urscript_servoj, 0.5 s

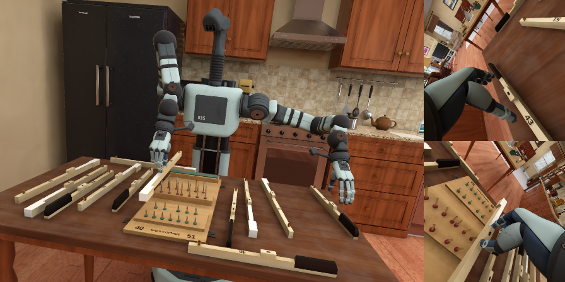R joints 144 -3 22 115 19 5 13, 512 -88 121, -4 2 -100, 100 0 -4, 20, tips 13 16 104, 13 59 105, 5 37 58, -8 30 54. L joints 142 107 51 106 67 15 -86, 405 506 70, 0 0 -100, -99 -12 0, 81, tips 13 10 103, 18 -89 104, 3 -89 105, -11 -90 102. Torso joints 685. Base. Camera 1284 152 410, -97 -11 -23, -13 99 10
servoj([2.5077, -0.0597, 0.3863, 2.0006, 0.3252, 0.0830, 0.2247]) # right
rq_move(193) # right
set_thumb([0.013, 0.016, 0.104]) # right
set_index([0.013, 0.059, 0.105]) # right
set_middle([0.005, 0.037, 0.058]) # right
set_ring([-0.008, 0.030, 0.054]) # right
servoj([2.4717, 1.8626, 0.8820, 1.8566, 1.1646, 0.2681, -1.4933]) # left
rq_move(0) # left
set_thumb([0.013, 0.010, 0.103]) # left
set_index([0.018, -0.089, 0.104]) # left
set_middle([0.003, -0.089, 0.105]) # left
set_ring([-0.011, -0.090, 0.102]) # left
set_torso([0.685])
set_base([0.000, 0.000, 0.0000])

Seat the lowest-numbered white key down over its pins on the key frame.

servoj([2.4582, -0.0572, 0.3713, 1.9878, 0.3103, 0.1158, 0.2144]) # right
rq_move(240) # right
set_thumb([0.014, 0.032, 0.101]) # right
set_index([0.015, 0.042, 0.101]) # right
set_ring([-0.008, 0.030, 0.055]) # right
